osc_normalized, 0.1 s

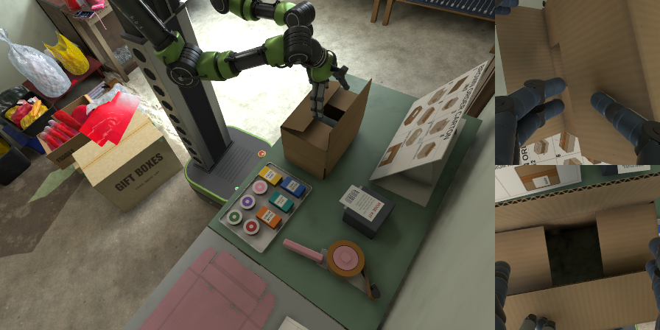R 603 16 272, 34 -8 -94, -18 -98 2, 126, tips 0 -76 146, 12 74 146, -12 75 147. L 530 87 235, 69 -49 -53, -43 31 -85, 24, tips 0 21 146, 12 -20 147, -12 -20 147. Base. Camera 859 -634 1007, -41 37 -84, 82 55 -16

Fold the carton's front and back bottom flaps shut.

[0.071, -0.009, 0.067, 0.006, 0.042, 0.028, -1.00, 0.000, 0.000, 0.000, 0.000, 0.000, 0.000, 0.000, 0.000, 0.000, -0.002, 0.000, -0.005, 0.000, 0.000, 0.000, 0.46, 0.000, 0.000, 0.000, 0.000, 0.000, 0.000, 0.000, 0.000, 0.000, 0.000, 0.000, 0.000]
